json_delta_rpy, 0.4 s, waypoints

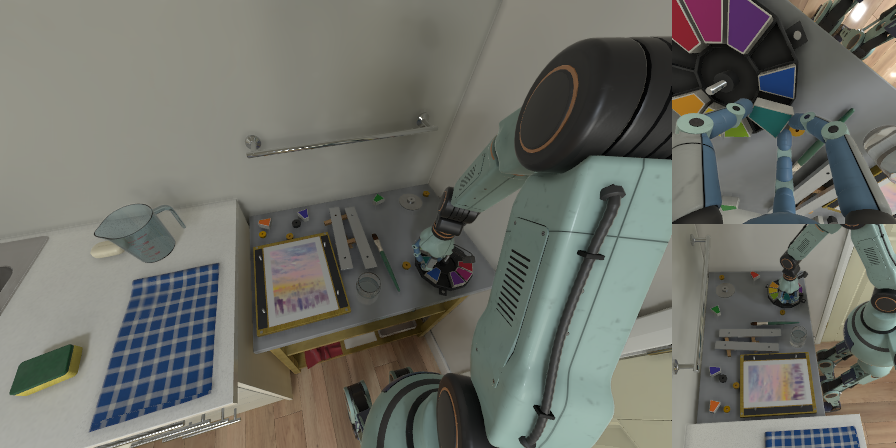R 335 -171 61, 0 2 -100, -1 100 2, 35, tips 0 -48 147, 11 8 147, -12 8 147. Base. Camera 47 191 700, 61 -16 -78, -25 -97 0

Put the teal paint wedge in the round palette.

{"arm": {"position": {"x": -0.1, "y": 0.2, "z": -4.0}, "rotation": {"roll": 0.0, "pitch": 0.1, "yaw": 0.4}, "grip": 0.14, "thumb": {"thumb_x": 0.0, "thumb_y": 8.6, "thumb_z": -0.9}, "index": {"index_x": -2.0, "index_y": -5.4, "index_z": -1.8}, "middle": {"middle_x": 1.2, "middle_y": -5.1, "middle_z": -1.6}}}
